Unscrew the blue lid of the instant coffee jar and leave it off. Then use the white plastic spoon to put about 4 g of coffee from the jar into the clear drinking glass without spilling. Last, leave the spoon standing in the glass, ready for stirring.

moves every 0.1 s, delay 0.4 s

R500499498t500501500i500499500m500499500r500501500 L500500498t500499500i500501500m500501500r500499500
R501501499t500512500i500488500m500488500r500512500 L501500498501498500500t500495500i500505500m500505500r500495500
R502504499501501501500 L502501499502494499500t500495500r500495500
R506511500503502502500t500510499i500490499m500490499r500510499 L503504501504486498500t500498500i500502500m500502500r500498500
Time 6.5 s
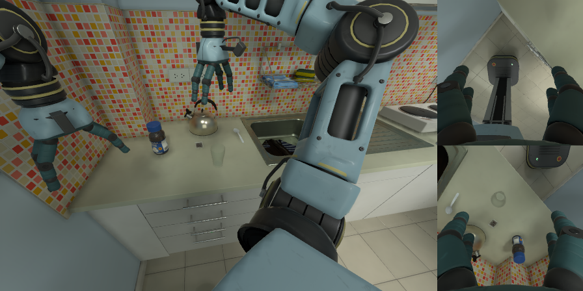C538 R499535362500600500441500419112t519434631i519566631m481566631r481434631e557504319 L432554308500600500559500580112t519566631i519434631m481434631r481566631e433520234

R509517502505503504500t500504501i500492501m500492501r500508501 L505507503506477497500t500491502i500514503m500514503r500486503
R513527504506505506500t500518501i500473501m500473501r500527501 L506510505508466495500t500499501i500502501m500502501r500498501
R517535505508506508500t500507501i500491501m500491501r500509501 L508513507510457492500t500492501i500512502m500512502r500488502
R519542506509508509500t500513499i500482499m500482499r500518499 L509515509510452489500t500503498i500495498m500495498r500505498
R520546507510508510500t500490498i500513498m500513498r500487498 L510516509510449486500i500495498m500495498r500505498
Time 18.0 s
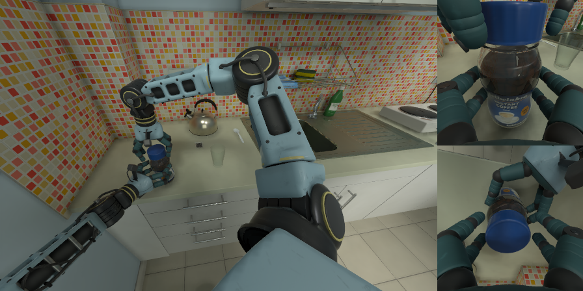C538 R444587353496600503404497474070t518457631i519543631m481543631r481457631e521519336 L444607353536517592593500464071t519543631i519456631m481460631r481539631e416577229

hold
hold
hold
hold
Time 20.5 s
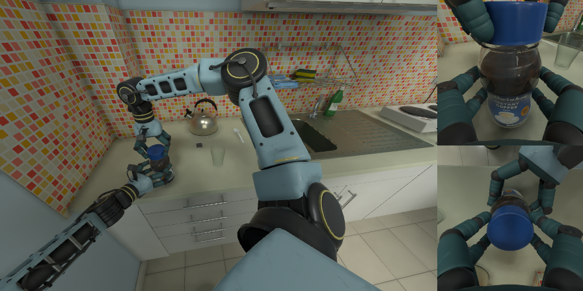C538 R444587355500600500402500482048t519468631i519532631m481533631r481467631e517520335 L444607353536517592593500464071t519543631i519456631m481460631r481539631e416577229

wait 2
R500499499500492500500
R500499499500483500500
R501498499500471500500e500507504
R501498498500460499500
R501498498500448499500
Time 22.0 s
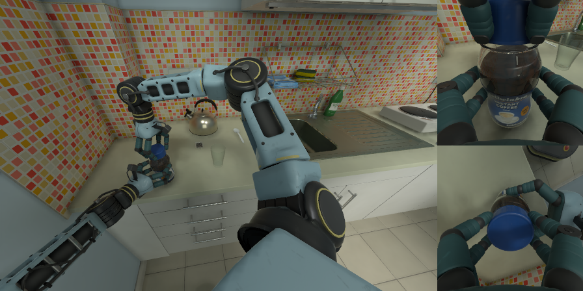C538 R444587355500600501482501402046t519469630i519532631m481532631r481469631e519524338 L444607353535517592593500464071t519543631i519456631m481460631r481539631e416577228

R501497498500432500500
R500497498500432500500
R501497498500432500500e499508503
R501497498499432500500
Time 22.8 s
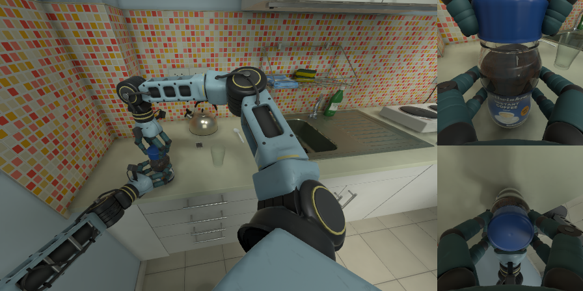C538 R444586355501600501599500485046t519469630i519532631m481532631r481469631e520529341 L444607353536517592593501464071t519543631i519456631m481460631r481539631e416577228

R501497498499432500500
R500497498499432500500
R501497498499432500500
R501497498499432500500e498499499
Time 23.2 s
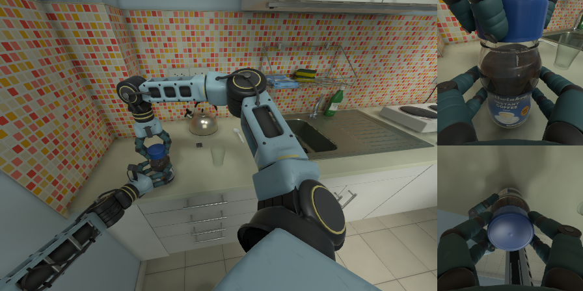C538 R444587355501600501580499560046t519469630i519532631m481532631r481469631e520529341 L444607353536517592593501464071t519543631i519456631m481460631r481539631e416577228

R501497498499432500500
R501497498499432500500
R501497498499434500500
R501498498500441499500
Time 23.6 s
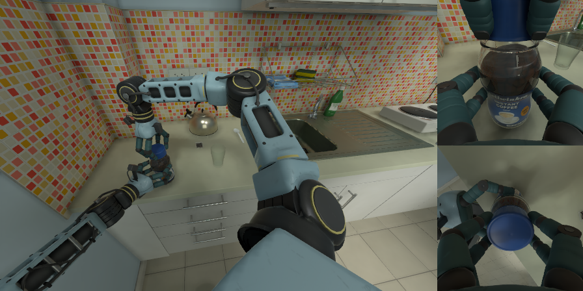C538 R444587355500600501502499600046t519469630i519532631m481532631r481469631e520529341 L444607353536517592593500464071t519543631i519456631m481460631r481539631e417577228

R500499499500452500500
R500496499500469500500e497505501
R500494499
hold
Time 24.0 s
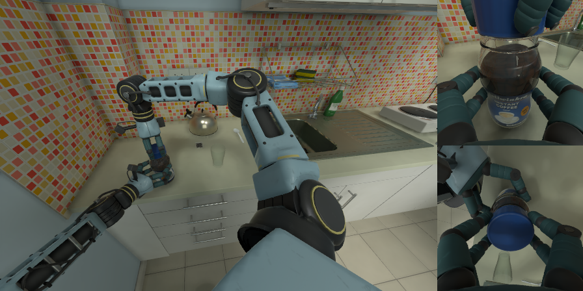C538 R444586355500600501434500575046t519470630i519532631m481532631r481469631e520529341 L444607353536517592593500464071t519543631i519456631m481460631r481539631e416577229

R500496498
R500498498
hold
hold
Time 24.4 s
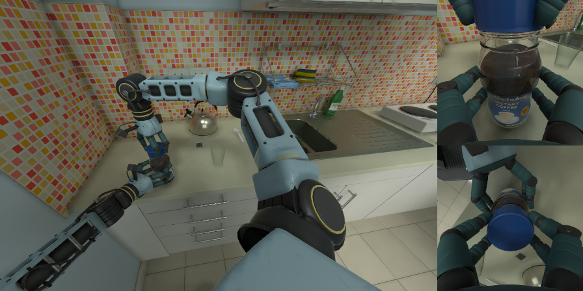C538 R444584355500600500421500561046t519470630i519532631m481532631r481469631e520530341 L444607353536517592593500464071t519543631i519456631m481460631r481539631e416577229

R501495499
R501490498
R501481498t499533487i501450471m501449471r501549473
R505474497500504500500
R518474493500516500500
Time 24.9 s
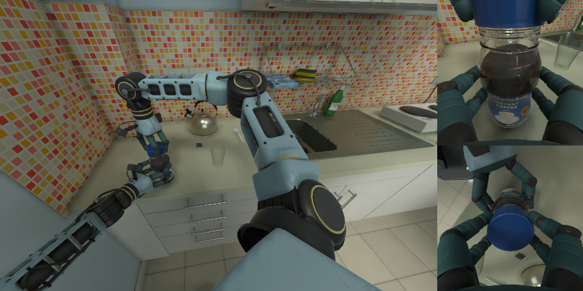C538 R444583355500600500421500561046t519470630i519532631m481532631r481469631e520530341 L444607353536517592593500464071t519543631i519456631m481460631r481539631e416577229

R535479489500530500500e532487500
R548485486500541500500
R555489484500547500500
R558491483500549499500
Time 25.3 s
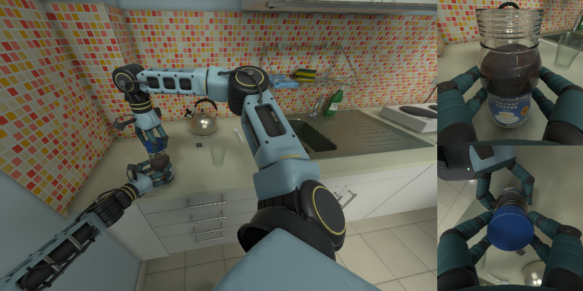C538 R447576354500600500427500569046t519469630i519532631m481532631r481469631e522527340 L444607353536517592593500464071t519543631i519456631m481460631r481539631e417577229

R558492482500550499500
R556493483499550499500
R553494485499550499500
R546498490499549499500
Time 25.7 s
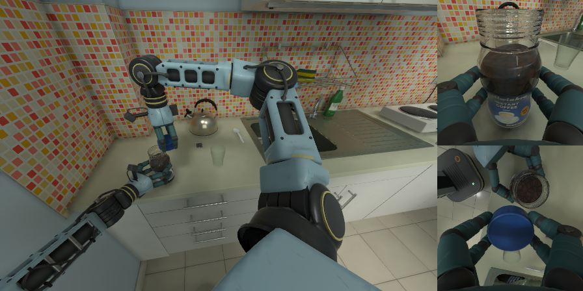C538 R465572349499600501473499596046t519469630i519532631m481532631r481469631e539525340 L444607353536517592593500464071t519543631i519456631m481460631r481539631e416577229

R537504497500549499500e529527499
R524514506500550499500e518523500
R511523517500551499500e508518502
R496533528500551499500
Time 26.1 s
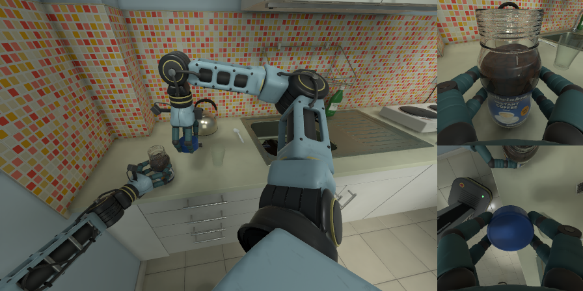C538 R482571345499600501530500595046t519469630i519532631m481532631r481469631e556532339 L443607353536517592593500464071t519543631i519456631m481460631r481539631e416577229

R483540537500550499500
R474545543501549500500
R471547546501548500500
R470548547502548500500
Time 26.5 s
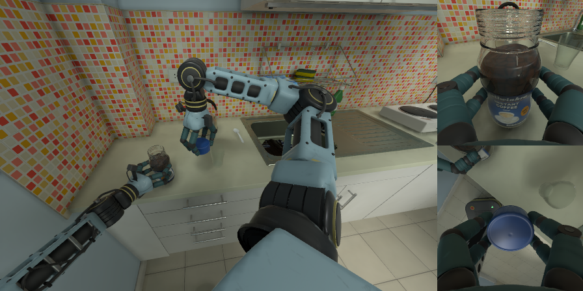C538 R485579352500600500578500562046t519469630i519532631m481532631r481469631e560538340 L443607353536517592593500464071t519543631i519456631m481460631r481539631e416577229

R469548548502548500500e452497509
R469549547502548501500e446501508
R470548545502545501500e443504505
R476543535503535501500
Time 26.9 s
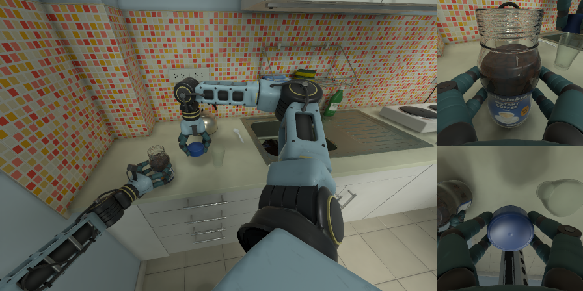C538 R477593366501600499599499517046t519469630i519532631m481532631r481469631e549534342 L443607353536517592593500464071t519543631i519456631m481460631r481539631e416577229

R484536523503524501500
R491530511
R496526504e484505499
R499521500501501501500
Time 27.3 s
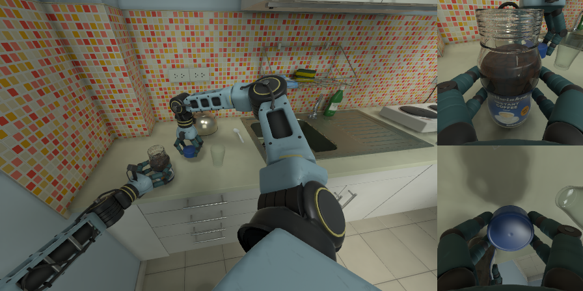C538 R467611382502600499592498462046t519469630i519532631m481532631r481469631e531535344 L444607353536517592593500464071t519543631i519456631m481460631r481539631e416577228

R499515499
R500509499
R500504499
Rt500533488i501450471m501449471r501549473
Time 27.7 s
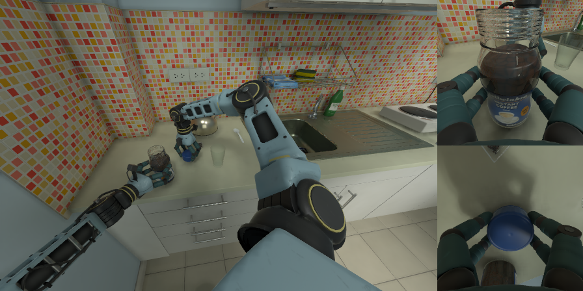C538 R465619384501600500589499455046t519469630i519532631m481532631r481469631e525537344 L444607353536517592593500464071t519543631i519456631m481460631r481539631e416577228

Ri501450471m501449471r501549473
Ri501450471m501449471r501549473
Rt499533488i501450472m501449472r501550473
Rt499525492i501453476m501453476r501543482
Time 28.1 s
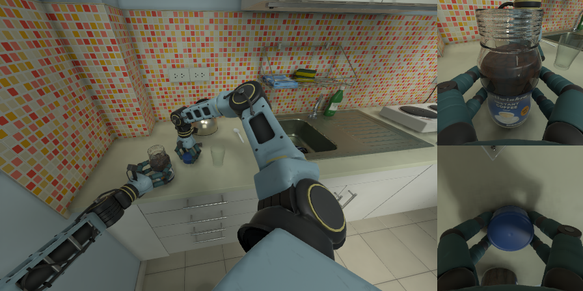C538 R465622384500600500589500455046t519469630i519532631m481532631r481469631e524537344 L444607353536517592593500464071t519543631i519456631m481460631r481539631e416577229

Rt499512500i501470492m501469492r501530492
Rt499491505i501500504m501499504r501500504
Rt499476503i500525503m500524503r500476503
Rt499471499i500534499m500533499r500470499
Rt500478497
Rt500487497i500517496m500517496r500484496
hold
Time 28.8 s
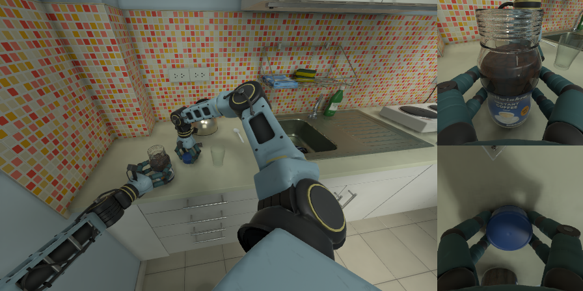C538 R465622384500600500589500455053t519463634i519532633m481533633r481464633e524537344 L443607353536517592593500464071t519543631i519456631m481460631r481539631e416577229

hold
R500494498t500511500i500488500m500488500r500511500
R500488498i500488500m500488500r500512500
R501478499500501500500t500510500i500489500m500489500r500511500
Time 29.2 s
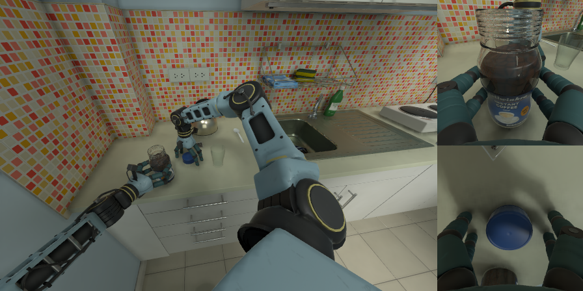C538 R465622384500600500589500455112t518436632i519564632m481564632r481436632e524537344 L444607353536517592593500464071t519543631i519456631m481460631r481539631e416577229

R502469503501504500500t500510499i500490499m500490499r500510499
R508465516501514500500t500510500i500489499m500489498r500511499
R515465532502525501500t500510494i500489494m500489493r500511494
R523469545503536502500t500512487i500487487m500486486r500513487
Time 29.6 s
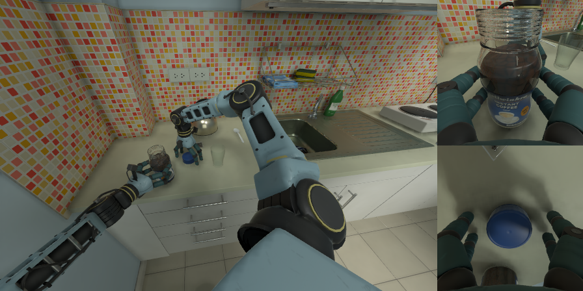C538 R465619384500600500589500455092t518446632i519554631m481554631r481446632e525536344 L444607353536517592593500464071t519543631i519456631m481460631r481539631e416577229

R530474550503543502500t500516482i500484482m500484483r500516482
R536481546503546502500t500513486i500487485m500487486r500513485
R541488540503547502500t500510490i500490489m500491490r500510489
R545496531504546503500t500509495i500491494m500492494r500509494
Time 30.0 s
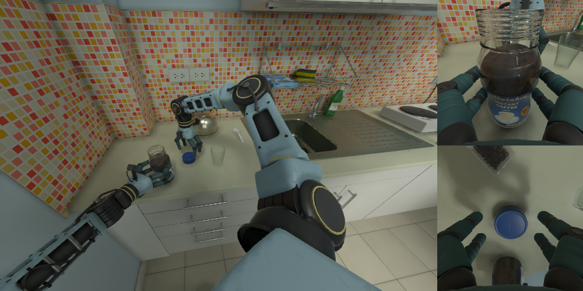C538 R469607394499600502576502435065t518460626i519540626m481540625r481460626e526533343 L444607353536517592593500464071t519543631i519456631m481460631r481539631e416577229

R548501524504546503500t500501500i500499500m500500499r500501500
R552506519504546503500t500504498i500493497m500493497r500507497e529505503
R554509517503546504500t500503499i500498499m500498499r500502499
R555510516503547505500m500498499
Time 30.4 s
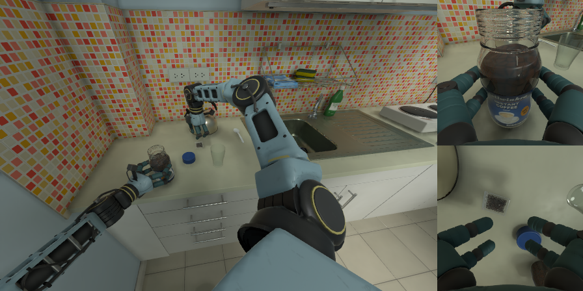C538 R480603407498600505537505407036t518474611i519527611m481526611r481473611e528535344 L444607353536517592593500464071t519543631i519456631m481460631r481539631e416577228

R556511515502547505500t500504498i500494497m500494497r500506497
R556510515502547506500t500508495i500486492m500486492r500514492
R556510515502547506500t500500501i500499500m500499500r500501500
R556510515502547507500t500497502
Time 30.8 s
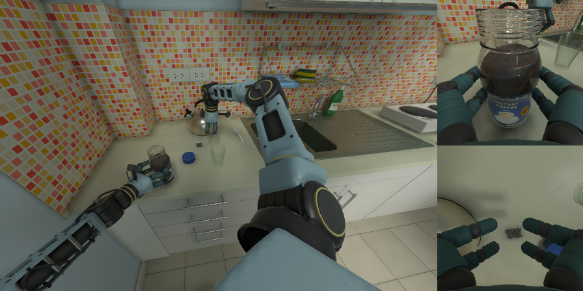C538 R498605415497600510483509402027t519479609i519522609m481522609r481478609e539536344 L443607353536517592593500464071t519543631i519456631m481460631r481539631e416577228

R554510514502546507500
R549509512502541506500m500503502
R541507510502534505500
R530505507502525504500
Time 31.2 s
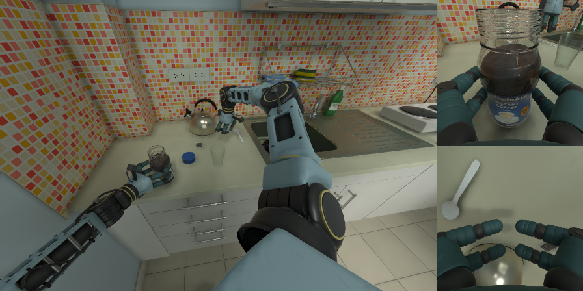C538 R519609422496599514428507431019t519482609i519517607m481517607r481483607e548539343 L443607353536517592593500464071t519543631i519456631m481460631r481539631e416577228

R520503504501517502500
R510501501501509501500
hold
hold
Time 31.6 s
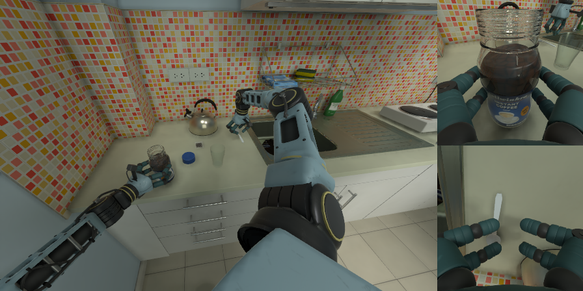C538 R534612426496598517405501468023t519480609i519520609m481520609r481480609e552542343 L443607353536517592593500464071t519543631i519456631m481460631r481539631e416577228

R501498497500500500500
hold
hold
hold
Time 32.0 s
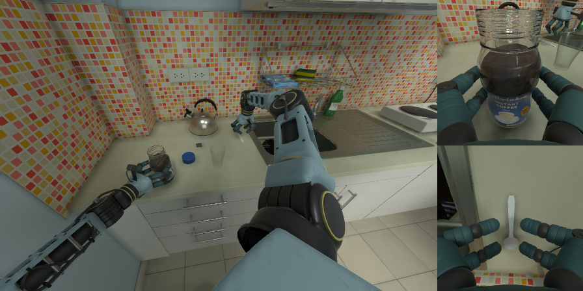C538 R536613427496598518403501475023t519480609i519520609m481520609r481480609e553543343 L443607353536517592593500464071t519543631i519456631m481460631r481539631e416577228

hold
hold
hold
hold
